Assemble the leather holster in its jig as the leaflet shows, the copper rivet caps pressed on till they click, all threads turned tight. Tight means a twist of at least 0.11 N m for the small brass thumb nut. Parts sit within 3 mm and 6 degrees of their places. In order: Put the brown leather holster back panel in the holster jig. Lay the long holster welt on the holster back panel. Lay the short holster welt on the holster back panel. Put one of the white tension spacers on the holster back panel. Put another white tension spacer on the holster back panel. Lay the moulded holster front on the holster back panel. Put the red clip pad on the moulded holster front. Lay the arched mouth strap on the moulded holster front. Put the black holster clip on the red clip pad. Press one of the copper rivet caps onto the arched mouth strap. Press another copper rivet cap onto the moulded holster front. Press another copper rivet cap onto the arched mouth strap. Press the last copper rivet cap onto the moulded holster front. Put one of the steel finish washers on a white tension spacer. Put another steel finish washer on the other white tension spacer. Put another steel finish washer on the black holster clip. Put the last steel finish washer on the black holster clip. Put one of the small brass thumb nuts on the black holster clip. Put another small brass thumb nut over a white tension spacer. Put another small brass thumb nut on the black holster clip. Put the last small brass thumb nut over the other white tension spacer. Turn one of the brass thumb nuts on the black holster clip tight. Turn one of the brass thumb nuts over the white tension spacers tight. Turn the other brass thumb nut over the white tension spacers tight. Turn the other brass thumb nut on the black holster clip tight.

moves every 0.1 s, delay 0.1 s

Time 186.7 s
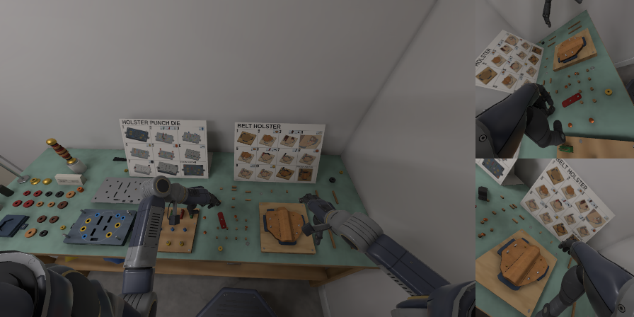C548 R565658317500600501490499599096t515472614i522621614m504622616r488622612l472616594e613605229 L467672332500600499408499462020t517478607i517428607m506456574r490460566l478461559e439639252 E503548

R541471499499492500500 L534519502501503500500
R543473503500492500500 L525514501501501500500
R544475507500493501500e510446497 L513507500
R542478509500494501500
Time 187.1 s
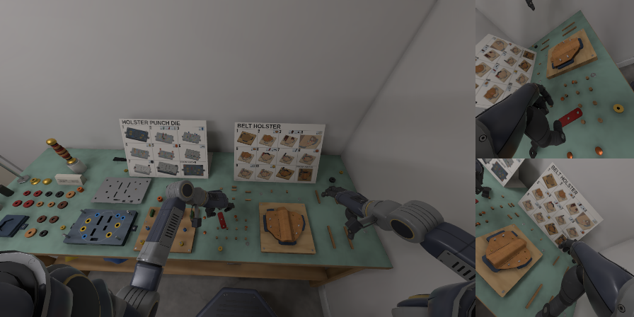C548 R584646318501600500477500597096t515472614i522621614m504622616r488622612l472615594e624578225 L481680333499600500406499467020t517478607i517428607m506456574r490460566l478461559e439639254 E503548

R534483509500495500500 L499499499500500499500
R524487507500496500500
R512493503
hold
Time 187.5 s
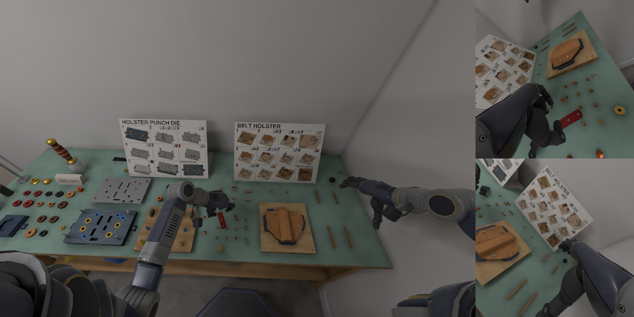C548 R598639322500600500471500596096t515472614i522621614m504622616r488622612l472615594e625567225 L481680333500600500406500467020t517478607i517428607m506456574r490460566l478461559e439639254 E503548

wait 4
R498499499
L498499500
hold
hold
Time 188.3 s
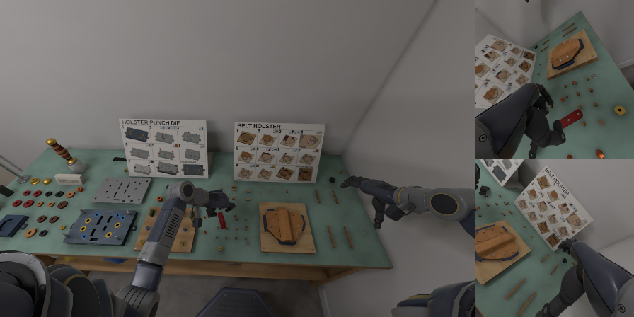C548 R598639322500600500471500596096t515472614i522621614m504622616r488622612l472615594e625567225 L481679333500600500406500467020t517478607i517428607m506456574r490460566l478461559e439639254 E503548

hold
L499511498
L498523498500501500500
L498529499
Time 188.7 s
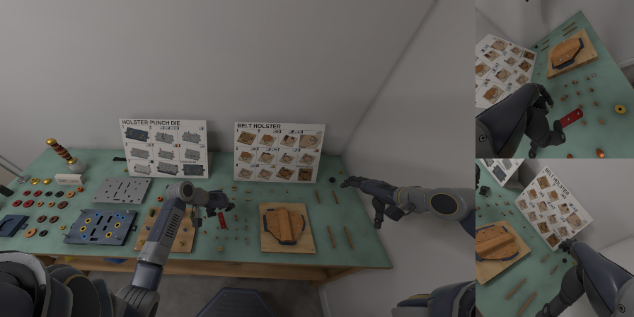C548 R598639322500600500471500596096t515472614i522621614m504622616r488622612l472615594e625567225 L481681333500600500406500467020t517478607i517428607m506456574r490460566l478461559e439639254 E503548

L498529500
L498525499
L499519499
L499512499
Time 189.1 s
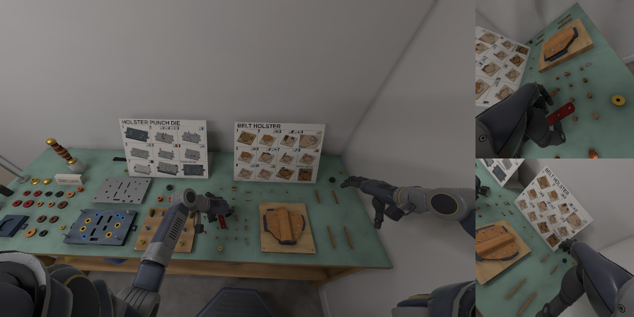C548 R598639322500600500471500596096t515472614i522621614m504622616r488622612l472615594e625567225 L480694333500600500405500468020t517478607i517428607m506456574r490460566l478461559e439639253 E503548

L499507499e496499502
L499503500
hold
L499501499i500500501
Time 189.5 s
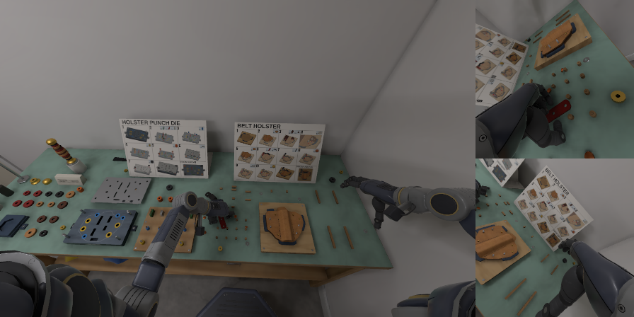C548 R598639322500600500471500596096t515472614i522621614m504622616r488622612l472615594e625567225 L480698334500600500405500467020t517478607i517428607m506456574r490460566l478461559e438639254 E503548

Lt500496500i500504501
Lt500495500
Li500505501
Li500505501
hold
